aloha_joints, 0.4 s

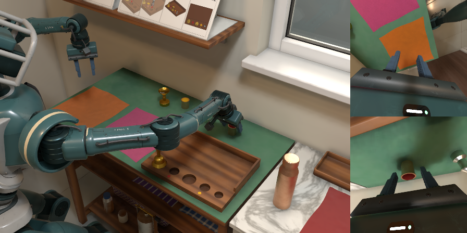R joints 88 45 -99 50 93 -52 5, 682 -435 37, 49 0 -87, 0 100 0, 61. L joints 108 31 -85 99 -73 101 -58, 429 101 210, 1 0 -100, -78 62 -1, 44. Torso joints 277. Base. Camera -374 -1018 983, 62 51 -60, 63 -78 -2
[1.878, 0.543, -1.492, 1.734, -1.272, 1.754, -1.010, 0.40, 1.539, 0.789, -1.725, 0.865, 1.620, -0.908, 0.089, 0.55, 0.277, 0.000, 0.000, 0.000]

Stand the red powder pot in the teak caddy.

[1.878, 0.543, -1.492, 1.734, -1.272, 1.754, -1.010, 0.40, 1.539, 0.792, -1.727, 0.873, 1.615, -0.904, 0.095, 0.24, 0.277, 0.000, 0.000, 0.000]
